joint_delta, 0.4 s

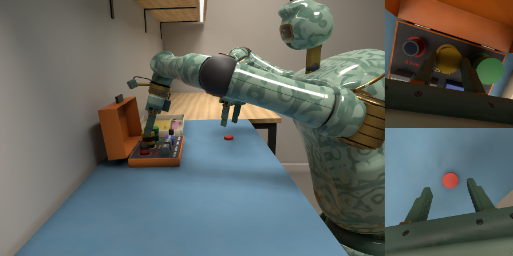R joints 149 45 -99 138 -108 110 -89, 438 -180 850, 17 -12 -98, -59 -81 -1, 60. L joints 135 2 -100 64 -117 102 -143, 698 -1 861, 30 5 -95, 14 -99 -1, 42. Torso joints 71. Base. Camera 467 865 1087, 10 -96 -24, -99 -10 -3

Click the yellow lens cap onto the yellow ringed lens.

L494502499506497493508484 B500500500
